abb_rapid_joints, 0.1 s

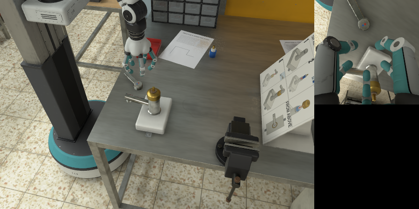R joints 23 32 115 0 33 4, 497 -181 165, 0 0 -100, 90 -44 0, 66, tips 0 -41 147, 39 -13 147, 24 33 147, -24 33 146, -39 -13 147. Torso joints 869. Base. Camera 787 -995 878, -17 65 -74, 97 24 -2
MoveAbsJ [22.5,31.8,115.3,-0.2,32.7,3.6], vmax, fine, tool0;
g_MoveTo 66.2;
Set_thumb [0.0,-41.1,146.5];
Set_index [38.8,-12.6,146.7];
Set_middle [24.0,33.2,146.7];
Set_ring [-24.3,33.3,146.3];
Set_little [-38.6,-12.6,146.7];
Set_torso [868.5];
Set_base [0.0,0.0,0.0];

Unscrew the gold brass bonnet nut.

MoveAbsJ [24.7,32.5,109.1,0.2,38.5,10.1], vmax, fine, tool0;
g_MoveTo 66.4;
Set_thumb [0.0,-40.9,146.6];
Set_index [39.1,-12.8,146.2];
Set_middle [23.7,32.3,146.2];
Set_ring [-24.5,33.6,146.4];
Set_little [-39.0,-12.8,146.2];
